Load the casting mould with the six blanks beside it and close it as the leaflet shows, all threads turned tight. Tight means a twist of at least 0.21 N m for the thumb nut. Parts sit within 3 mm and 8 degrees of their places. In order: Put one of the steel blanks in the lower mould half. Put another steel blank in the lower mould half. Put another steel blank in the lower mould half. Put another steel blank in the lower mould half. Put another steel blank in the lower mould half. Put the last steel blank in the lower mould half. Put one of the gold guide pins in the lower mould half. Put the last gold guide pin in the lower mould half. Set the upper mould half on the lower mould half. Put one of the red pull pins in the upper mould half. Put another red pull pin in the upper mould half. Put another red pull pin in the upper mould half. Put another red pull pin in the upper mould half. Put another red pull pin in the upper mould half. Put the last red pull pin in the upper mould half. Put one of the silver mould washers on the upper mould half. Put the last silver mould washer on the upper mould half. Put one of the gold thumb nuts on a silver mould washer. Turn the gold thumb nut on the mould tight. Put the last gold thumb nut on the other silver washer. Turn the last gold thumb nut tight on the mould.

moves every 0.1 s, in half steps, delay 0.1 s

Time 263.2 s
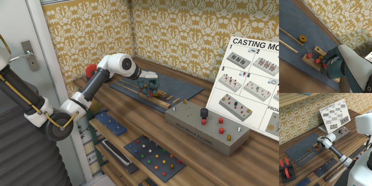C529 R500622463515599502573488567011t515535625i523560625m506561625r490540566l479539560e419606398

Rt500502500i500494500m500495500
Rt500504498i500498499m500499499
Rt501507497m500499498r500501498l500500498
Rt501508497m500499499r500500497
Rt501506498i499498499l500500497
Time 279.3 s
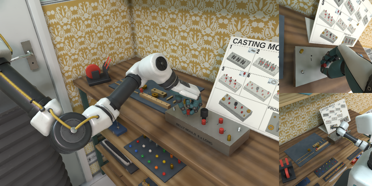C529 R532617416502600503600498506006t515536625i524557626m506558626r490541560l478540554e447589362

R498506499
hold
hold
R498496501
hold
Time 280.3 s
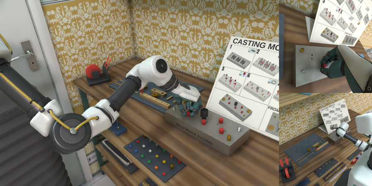C529 R532619416502600503600498506009t515535625i524558626m506559626r490541560l478540554e446589362

Rt500494500i500508500m500507500r500500502l500500502
Ri500505500m500503500r500499504l501499503
Rr500499504l501499504
Ri499500500r500500502
Rt501500500r500500502l500500502
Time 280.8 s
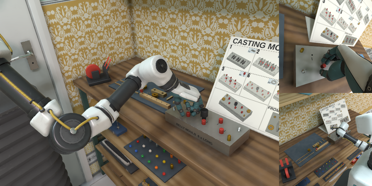C529 R532619416502600503600498506021t514529625i524565626m506565626r490540564l479539558e446590362

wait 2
R495478503t500499500i500501500m500501500
R491458508498496499500
R480450525498486499500
R466456544499476498500
R452470561499468498500
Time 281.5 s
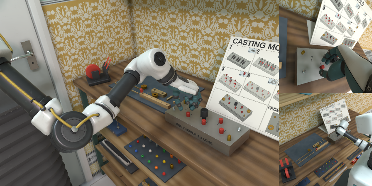C529 R531612419502600503599498511023t515528625i523565626m506566626r490540566l479539559e448588363

R446484573499462498500
R442492581499456498500
R440496580499456496500
R440496580499456496500
R440496580499456498500
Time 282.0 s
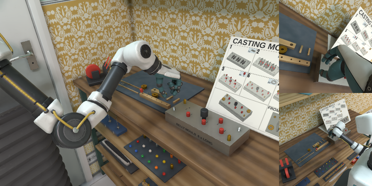C529 R518608436504600502591496542023t515528625i523565626m506566626r490540566l479539559e442595374

R440496580499456498500
R437498581499456498500
R439498582497456497500
R440496580497456497500
R443498577497458497500
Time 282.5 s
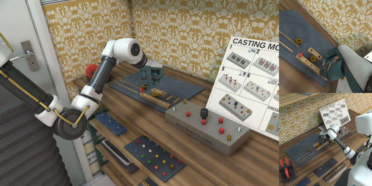C529 R501608460506600502563494577023t515528625i523565626m506566626r490540566l479539559e433601394

R448502566499464498500
R467512540499476498500
R484520518
R495516503500498500500
hold
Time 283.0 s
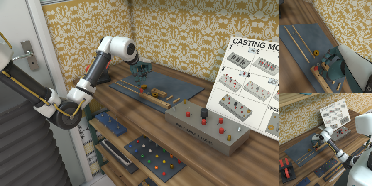C529 R491611474508600502540495591023t515528625i523566626m506566626r490540566l479539559e425602407

hold
R498496501
R498498501
R496508501499500496500
R494520500499500491500
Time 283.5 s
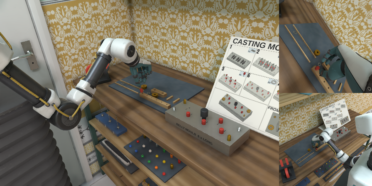C529 R491613474508600502540495592023t515528625i523566626m506566626r490540566l479539559e425602406

R493530502499500491500
R494532500
R496526501499500498500
R498520499
R498510499
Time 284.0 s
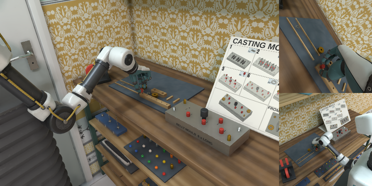C529 R490620475513599501540494592023t515528625i523566626m506566626r490540566l479539559e420604405

hold
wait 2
Rt500507500i500493500m500494500
hold
Rt500506499i500493499m500494499
Rt500506499i500493499m500494499
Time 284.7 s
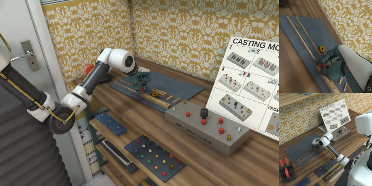C529 R490622474513599501540494592013t515533625i524560626m506561626r490540566l479539559e419604405

Rt500505500i500494500m500494500
Rt500501500i500499500m500500499
Rt500505498i499499499m500499499r500500499l500500499
Rr500500497l500500497
Rt501507498i499496499m500496499
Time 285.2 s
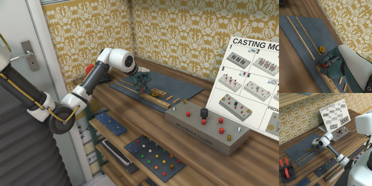C529 R490622474513599501540494592008t515534625i524556626m506558625r490540566l479539559e419604405

Rr500500497l501501497
hold
hold
R494478500r500501498l500500499
R494460498
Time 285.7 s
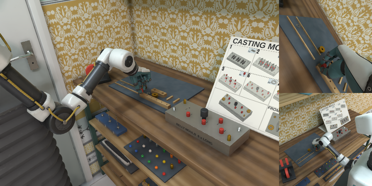C529 R490622474513599501540494592007t515535624i524556626m507557625r490540562l479540555e419604405

R512458481502502501500
R533466460501504502500
R553476437501508504500
R567482424503510505500
R570486421504508507500
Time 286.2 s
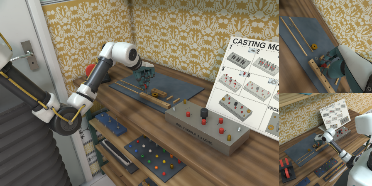C529 R496614467511599501543494590007t515535625i524556626m507557625r490541560l479540555e429602397

R570486421504508507500
R570486423503510505500
R571484425503512505500
R575482427502514507500
R578482430501514509500
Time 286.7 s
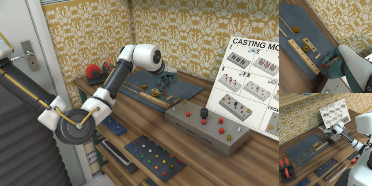C529 R516611445505600503551494586007t515535625i524556626m507557625r490541560l479540555e448591371

R578480436503514509500
R573482445504514507500
R549498463501512504500
R522514482499506502500
R506512495500502500500
